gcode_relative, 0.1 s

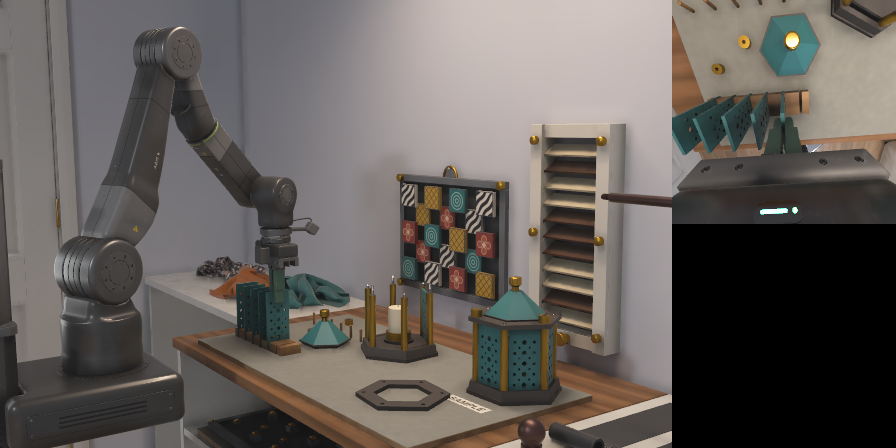R 467 77 948, 0 0 -100, 1 -100 0, 3. Base. Camera -364 -1486 1325, 53 84 -12, 85 -53 -1

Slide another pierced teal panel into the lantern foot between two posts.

G91 G1 X-0.1 Y-0.2 Z11.2 A0.0 B0.0 C0.0 S0.4
